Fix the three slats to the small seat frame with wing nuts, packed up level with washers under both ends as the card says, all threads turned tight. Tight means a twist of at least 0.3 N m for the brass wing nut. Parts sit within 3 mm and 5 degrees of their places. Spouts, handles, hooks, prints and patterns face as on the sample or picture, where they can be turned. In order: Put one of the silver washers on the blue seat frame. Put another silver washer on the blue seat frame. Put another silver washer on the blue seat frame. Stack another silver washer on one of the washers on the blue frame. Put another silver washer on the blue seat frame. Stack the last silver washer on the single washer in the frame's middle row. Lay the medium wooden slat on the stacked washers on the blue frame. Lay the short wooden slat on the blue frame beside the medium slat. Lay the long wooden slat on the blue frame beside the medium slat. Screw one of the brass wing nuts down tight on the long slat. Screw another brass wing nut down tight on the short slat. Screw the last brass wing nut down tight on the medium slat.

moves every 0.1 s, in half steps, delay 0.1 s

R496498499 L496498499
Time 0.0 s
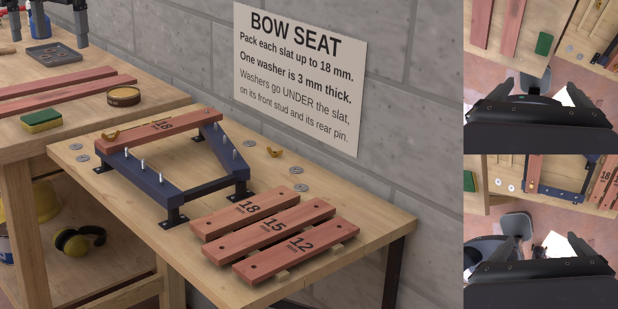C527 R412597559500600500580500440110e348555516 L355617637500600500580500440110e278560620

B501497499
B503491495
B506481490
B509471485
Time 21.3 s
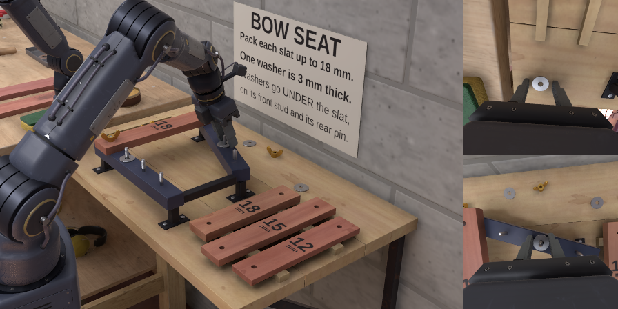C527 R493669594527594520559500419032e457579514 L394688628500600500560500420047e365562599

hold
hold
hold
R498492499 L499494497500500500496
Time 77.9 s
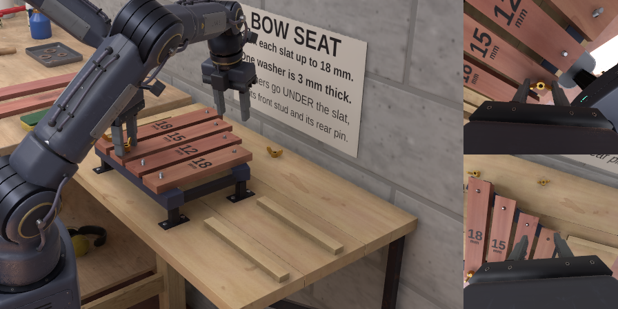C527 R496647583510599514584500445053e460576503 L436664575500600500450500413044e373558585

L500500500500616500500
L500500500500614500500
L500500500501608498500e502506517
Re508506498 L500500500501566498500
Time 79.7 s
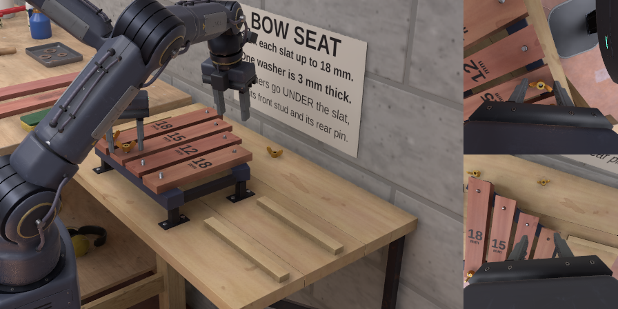C527 R496647583510599514584500445053e461576502 L436664576500600500403500477053e373560591

L499496497500386500500
L498498499500388500500
L498498499500386500500
L498496499500388500500
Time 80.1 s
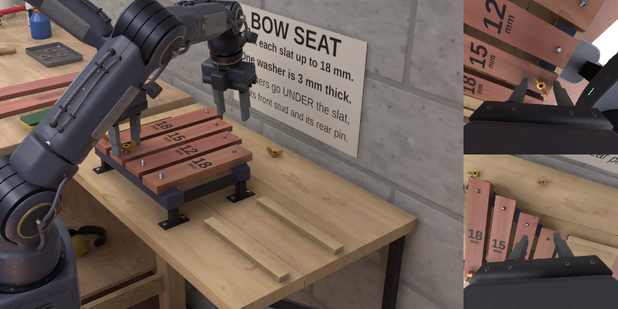C527 R496647583510599514584500445053e461576502 L436664576500600500453500412053e373558586

L498496499500386500500
L499498497500388500500
L499498497500386500500
L498498499500386500500
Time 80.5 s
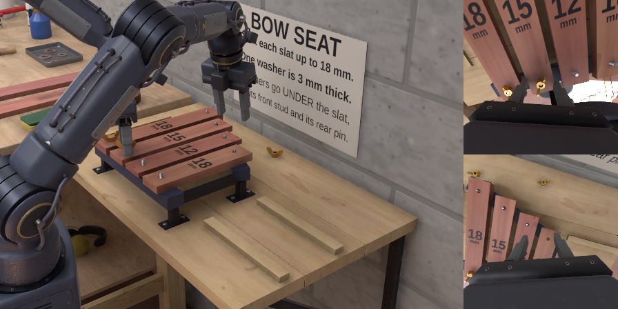C527 R496647583510599514584500445053e461576502 L436663575500600500537500407053e374557580

L498498499500388500500
L498500499500390500500
L498500499500388500500
L498498499500386500500
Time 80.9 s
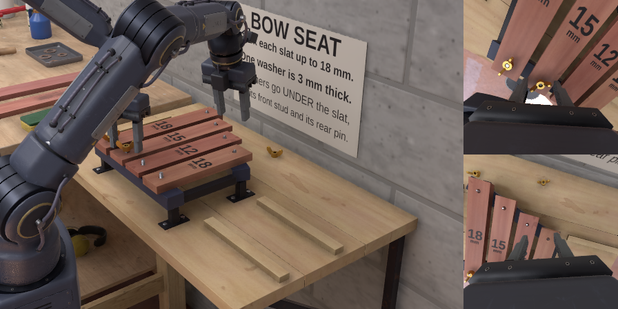C527 R496647583510599514584500445053e461576502 L436663575500600500594500466053e374556575

L498498499500386500500e508496461
L498500499500388500500
L498500499500386500500
L498498499500388500500
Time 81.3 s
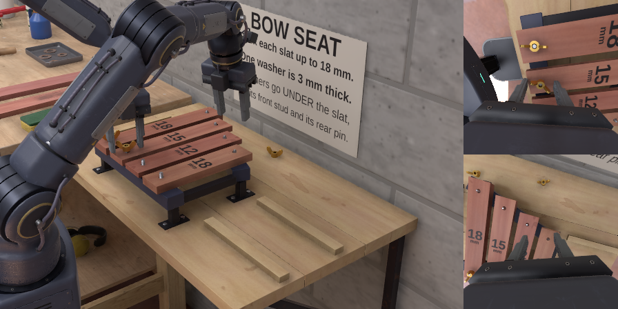C527 R496647583510599514584500445053e461576502 L436663575500600500587500549053e376555567

L498498499500388500468
L498500499500386500500
L498500499502396501460
L498500499502434501460
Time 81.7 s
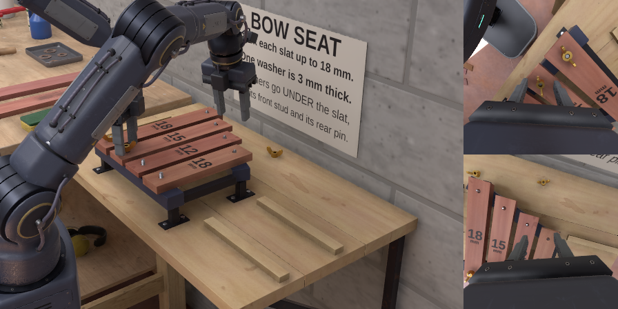C527 R496647583510599514584500445053e461576502 L436663575500600500521500598053e378555558

L498498499501478498460
L497498501501496498466
L496498500500500500500
L497500501
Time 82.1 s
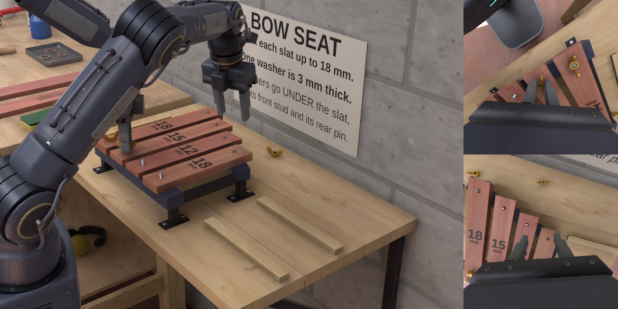C527 R496648583510599514584500445053e461576502 L436663575500600500501500600016e378555554

L497500501500510500500
L497500501500552500500
L497500501500594500500
L497500501500616500500
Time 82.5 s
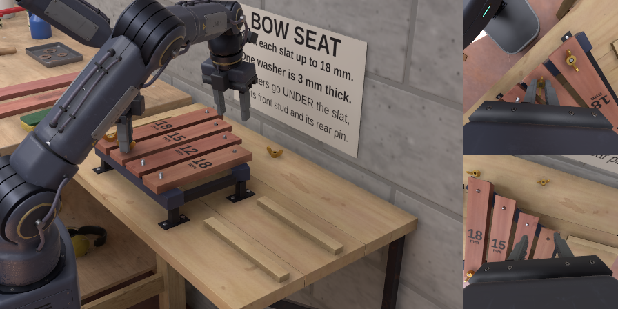C527 R496647582510599514584500445053e461576502 L436663575500600500527500596016e378555556

L497500501500618500500
L497500501500618500500
L497500501500618500500
L497500501500620500500
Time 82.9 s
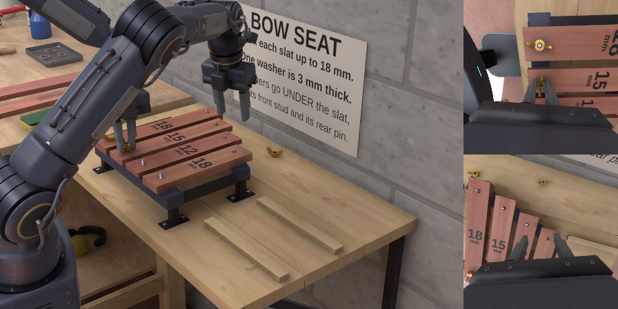C527 R496647583510599514584500445053e461576502 L436663575500600500592500539016e376555566

L497498501500618500500
L499498502500620500500
L499498502500620500500
L499498502500618500500
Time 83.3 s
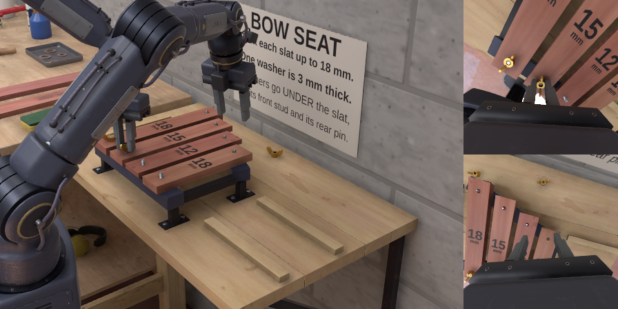C527 R496647583510599514584500445053e461576502 L436663575500600500588500453016e374555574

L500498500500618500500
L500498500500618500500
L500498500500618500500
L500498500500618500500
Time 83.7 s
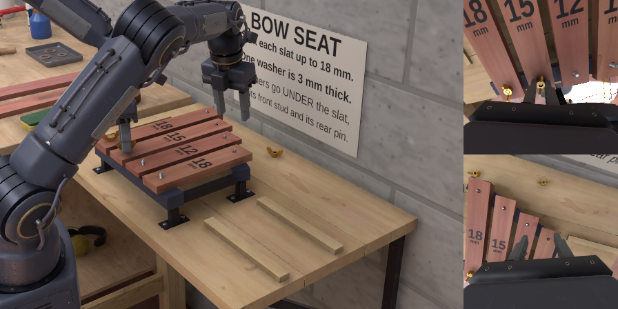C527 R496647583510599514584500445053e461576502 L435663575500600500519500402016e374557580

L500498500500620500500
L500498500501618498500
L500498500501618498500
L500498500500618500500
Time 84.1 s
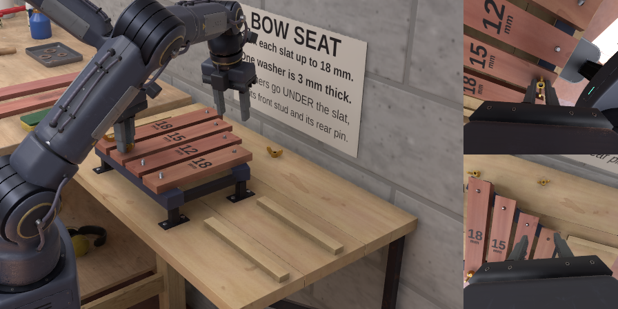C527 R496647583510599514584500445053e461576502 L435663575500600500435500424016e373558586

L501498498500620500500
L499498497500618500500
L499498497498620499500
L498498499498620499500
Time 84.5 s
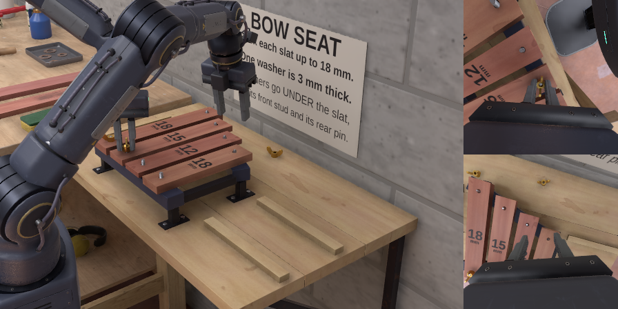C527 R496647583510599514584500445053e461576502 L436664576500600500400500503016e373561591

L498498499500620500500
L498498499500620500500
L498498499500620500500
L498498499500618500500
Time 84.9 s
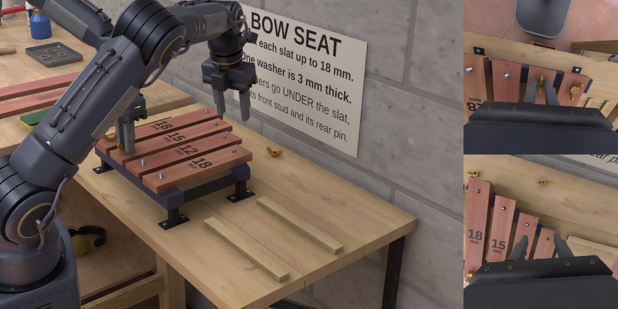C527 R496647583510599514584500445053e461576502 L436664575500600500441500581016e373563597

L498498499500610500500
L498498499500570500500e500506509
hold
hold
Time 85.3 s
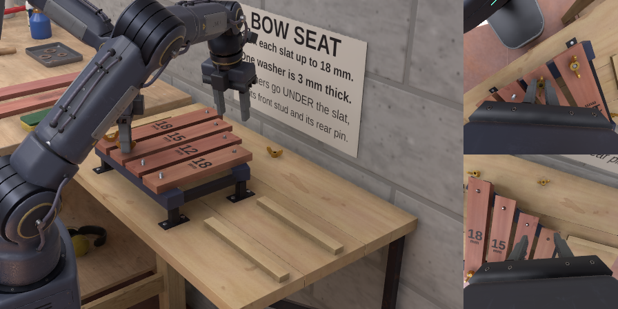C527 R496648583510599514584500445053e461576502 L436664575500600500501500600016e373566601

hold
L498498499500500500537
hold
hold
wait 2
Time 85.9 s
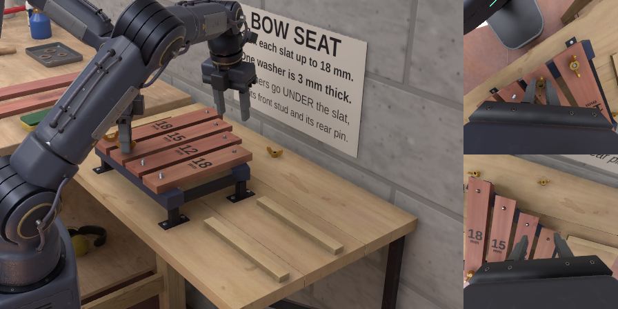C527 R496647583510599514584500445053e461577502 L436664575500600500501500600026e373566601

hold
hold
hold
L498498499500474500500
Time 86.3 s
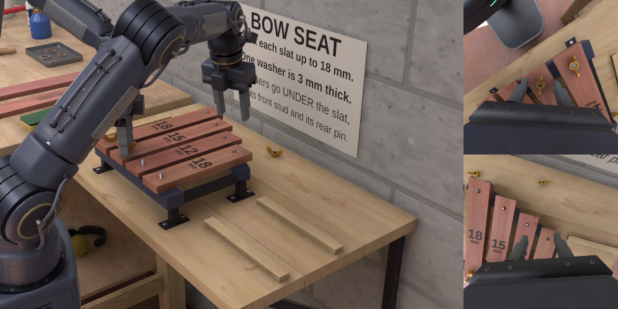C527 R496648583510599514584500445053e461577502 L436664575500600500501500600053e373566601

L498498499500426500500
L498498499500392500500
L498500499500380500500
L498500499500382500500
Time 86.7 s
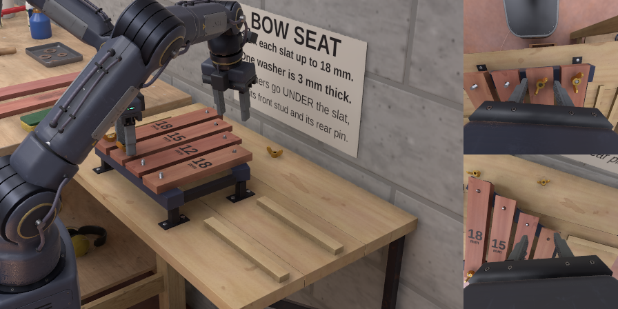C527 R496647583510599514584500445053e461577502 L436663576500600500445500584053e373564598

L498498499500382500500
L498498499500380500500
L499498497500382500500
L499500497500384500500
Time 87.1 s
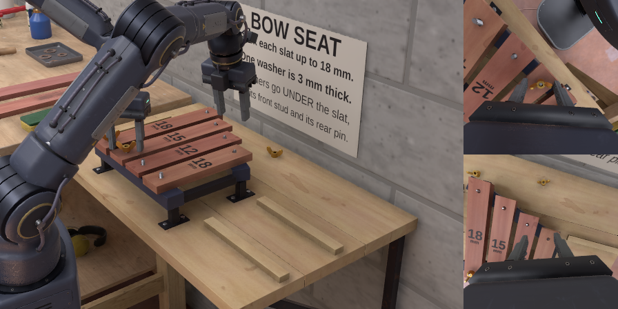C527 R496647583510599514584500445053e461577502 L436663576500600500400500509053e373561593

L498500499500382500500
L498498499500382500500
L498498499500384500500
L498498499499380502500
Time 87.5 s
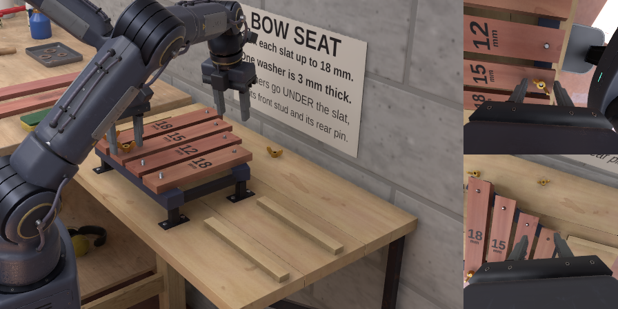C527 R496647583510599514584500445053e461577502 L436663575501600500430500428053e373559587

L498500499499382502500
L498500499500380500500
L496500498500382500500
L496498498500382500500
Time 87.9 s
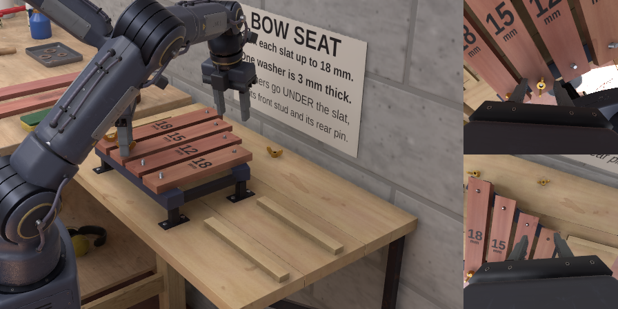C527 R496648583510599514584500445053e461577502 L436664576500600500513500401053e373557582

L498498499500382500500
L498498499500382500500
L498500499500380500500
L499500497500382500500
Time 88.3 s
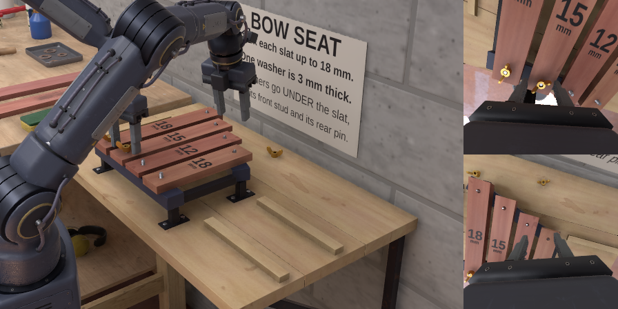C527 R496647583510599514584500445053e461577502 L436663575500600500586500448053e374556576

L499498497500382500500e511494463
L498498499500384500500
L498500499500382500500
L498500499500380500500
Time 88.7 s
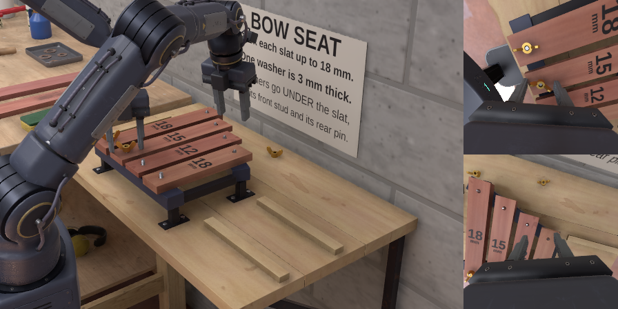C527 R496647583510599514584500445053e461576502 L436664575500600500594500535053e376555569

L498498499500384500500
L498498499500384500468
L498500499500382500500
L498500499500406500460
